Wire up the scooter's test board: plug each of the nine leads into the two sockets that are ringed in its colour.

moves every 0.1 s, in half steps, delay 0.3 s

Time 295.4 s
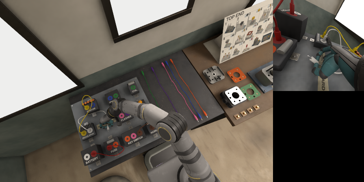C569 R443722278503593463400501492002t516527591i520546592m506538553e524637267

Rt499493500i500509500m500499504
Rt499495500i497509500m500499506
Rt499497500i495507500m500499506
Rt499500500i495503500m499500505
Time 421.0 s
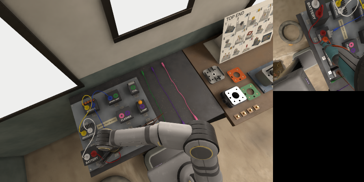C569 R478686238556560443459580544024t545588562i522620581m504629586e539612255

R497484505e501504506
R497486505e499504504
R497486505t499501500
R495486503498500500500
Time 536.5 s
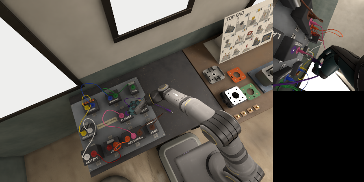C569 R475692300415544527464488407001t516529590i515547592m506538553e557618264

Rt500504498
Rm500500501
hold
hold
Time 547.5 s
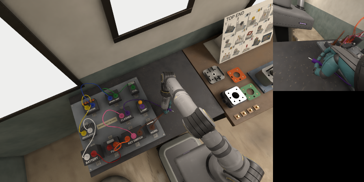C569 R535718302533593481451500413002t515528590i516548592m505538554e548636270

R484390503503500544500t501504499i500496498
R474378505505502556500
R461384508507504564500
R447402509509504567500
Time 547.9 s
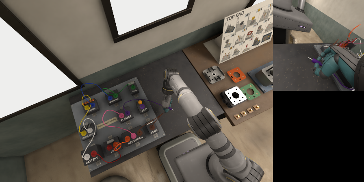C569 R533709302521596482451494413002t515528590i516548592m505538554e550630269

R435428511516506570500t501505498i501495497m500500499
R425454511520510569500t501506498i501494497
R417478512526514570500t501507497i501493496
R415494513530518568500t501508497m500500499
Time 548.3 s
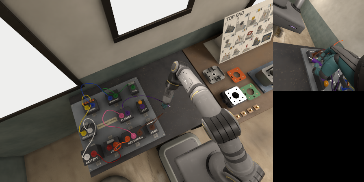C569 R525691303487598486454481413002t515528590i515548592m505538554e558619266

R415508513533520565500t501508496i501492495e504488487
R418520510537524562500
R428534506540526557500
R440548506543530551500i502492496
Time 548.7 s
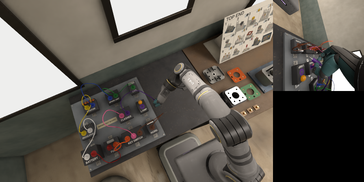C569 R511687306450587501456476414001t515529590i515547592m505538553e562615264

R456554505539528541500
R472556502533526530500
R484548501522518520500
R494536499514512511500t501507497i500493496
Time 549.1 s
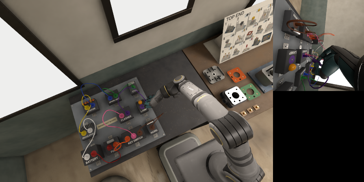C569 R498692308428564527451480415001t515529590i516547592m505538553e562614262

R498520500t501504498i500495497
Rt501503499i500496498
hold
Rm500500501
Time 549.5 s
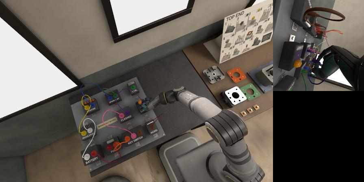C569 R495699308424551541445484418001t516529590i516547592m505538553e560616264

hold
hold
hold
hold
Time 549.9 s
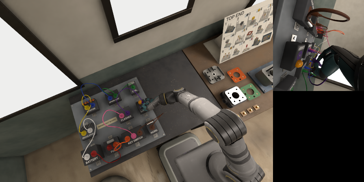C569 R495699308424550542444485418002t516528590i516547592m505538553e560617264

R500502498509500504500
R499508496520500508500
R497514495533502514500
R495520493544502516500
R495526493542502514500
R497530495533502512500
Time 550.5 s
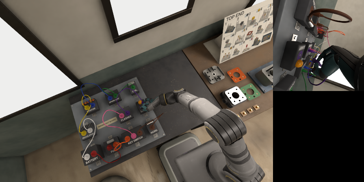C569 R495700308424547544445487418002t516528590i516547592m505538554e560617264

R500530498
R500528500509500504500
R500520500
R500514500
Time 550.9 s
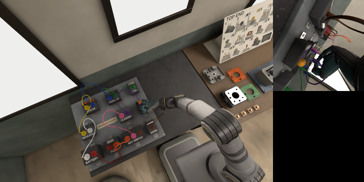C569 R494703307421530553444500417002t516528590i516547592m505538554e558619266

hold
hold
hold
hold
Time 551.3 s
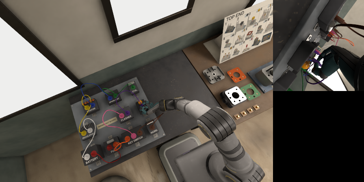C569 R494707307420526554444503417002t516528590i516547592m505538554e556622268

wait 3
R505502503t500507497i501494496m500500501
R505504507t501511495i502490494
R505510507t501512494i502489493m500500499
R505514505t502515492i503486491
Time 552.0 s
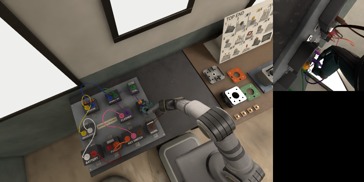C569 R494707307420527554444503417002t516528590i516547592m505538554e556623268

R503516504t502517490i504484489
R503516504t502519488i504482486
R503520504t503521486i505480484
R505522503t504523485i506478482
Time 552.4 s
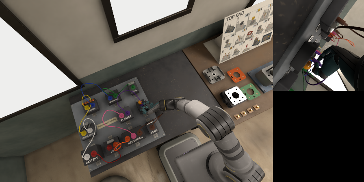C569 R494708307420526554444503417001t516529590i515547592m505538554e556624268

R505524503t505523483i506477480
R505522503
Rt504523483i506477480
R505520503
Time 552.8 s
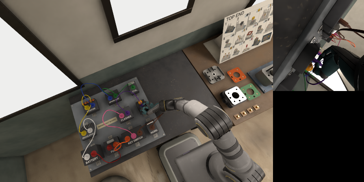C569 R494710307420526554445502417000t514530590i515548592m505538553e555625269

hold
hold
hold
R502506498t504512493i503486492
